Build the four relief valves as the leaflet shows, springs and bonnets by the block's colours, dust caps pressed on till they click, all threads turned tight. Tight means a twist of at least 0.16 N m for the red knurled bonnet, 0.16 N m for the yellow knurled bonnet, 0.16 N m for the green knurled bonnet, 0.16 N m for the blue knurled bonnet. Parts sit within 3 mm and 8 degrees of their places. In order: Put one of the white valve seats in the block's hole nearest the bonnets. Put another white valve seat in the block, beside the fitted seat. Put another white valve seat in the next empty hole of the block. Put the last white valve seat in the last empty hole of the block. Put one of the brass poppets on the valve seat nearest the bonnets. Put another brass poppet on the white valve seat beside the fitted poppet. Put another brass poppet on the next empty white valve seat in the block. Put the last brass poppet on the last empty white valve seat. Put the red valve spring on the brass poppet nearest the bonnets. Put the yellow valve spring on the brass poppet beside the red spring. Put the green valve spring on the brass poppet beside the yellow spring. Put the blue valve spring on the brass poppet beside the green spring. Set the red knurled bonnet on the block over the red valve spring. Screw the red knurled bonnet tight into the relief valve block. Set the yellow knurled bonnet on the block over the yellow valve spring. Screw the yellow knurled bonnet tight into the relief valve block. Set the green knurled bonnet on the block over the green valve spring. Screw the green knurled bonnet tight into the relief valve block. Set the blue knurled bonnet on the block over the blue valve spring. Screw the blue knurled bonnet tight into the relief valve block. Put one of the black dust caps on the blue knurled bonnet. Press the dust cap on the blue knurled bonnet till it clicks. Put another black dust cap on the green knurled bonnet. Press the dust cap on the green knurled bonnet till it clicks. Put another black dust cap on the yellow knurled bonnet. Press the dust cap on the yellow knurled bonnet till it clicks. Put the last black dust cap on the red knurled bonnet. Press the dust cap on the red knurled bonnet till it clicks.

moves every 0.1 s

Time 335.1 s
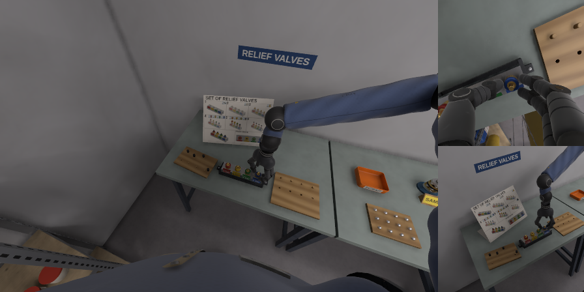C550 R551686359500600500572500431028t500474676i515525678m485525678e644550340

hold
hold
hold
Rt500503500i500496500m500495500
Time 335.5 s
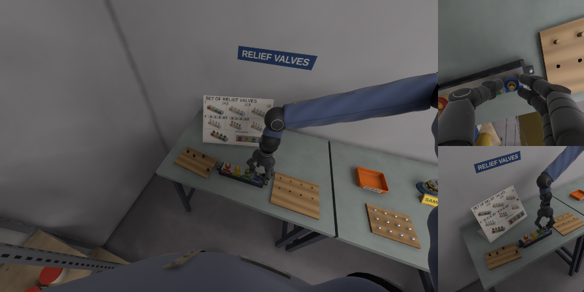C550 R550686360500600500576500435028t500474676i515525678m485525678e644550340

Rt500504500i500495500
Rt500504500i500495500m500495500
Rt500499500i500495500m500495500
Rt500503499i500497499m500497499
R499499499t500510496i500492497m500492497
Rt500518493i500487495m500488495
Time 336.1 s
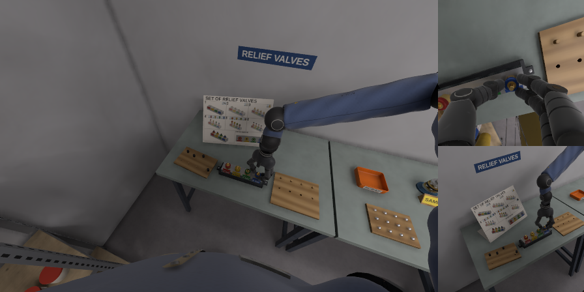C550 R550686360500600500576500435020t500477676i515520678m485519678e644550340

Rt500520492i500486494m500486494
R499498499500502500500t500519493
R499498499500512500500i500486495
R499498499500524500500
